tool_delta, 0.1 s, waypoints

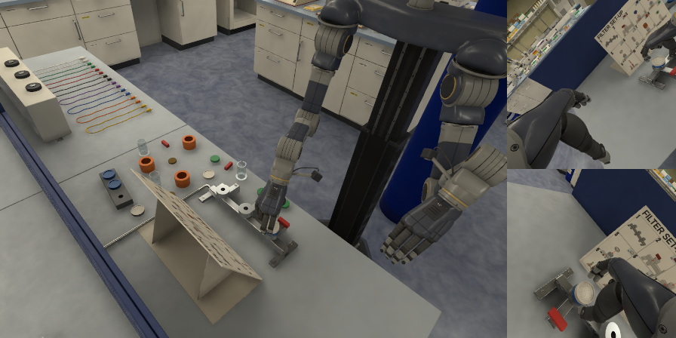R 94 781 595, 0 100 0, -43 0 -90, 56, tips 15 11 124, 24 82 126, 6 82 125, -10 41 66, -21 40 59. L 381 602 417, 0 100 0, 88 0 48, 96, tips 15 12 123, 21 -106 124, 4 -106 125, -13 -107 122, -28 -104 102. Base. Camera 895, 3 68 73, 100 -4 0

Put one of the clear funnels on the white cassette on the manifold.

R451450470500500501499t500501500i500500500r500499500l501500500 L500500500500500500500 B499501500
